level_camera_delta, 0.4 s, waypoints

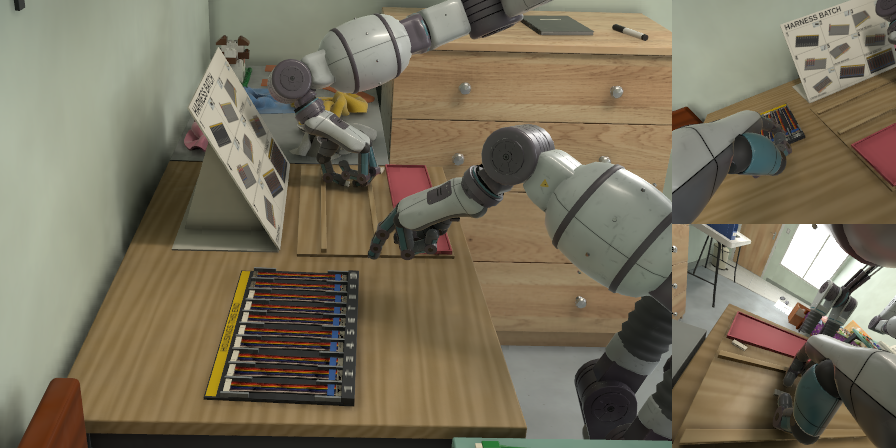R 44 689 1655, 5 100 -2, 93 -5 -35, 3, tips 24 40 133, 27 74 135, 9 54 92. L 153 621 1197, 2 97 25, 100 -2 -3, 0, tips 44 -96 117, 40 -136 150, 7 -50 81. Base. Camera 697, 1 42 91, 100 -3 0

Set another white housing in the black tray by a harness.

R500493500500500499501t500500501i500503501m500500501 L500500500t500500500i500500500m500500500 B500500500
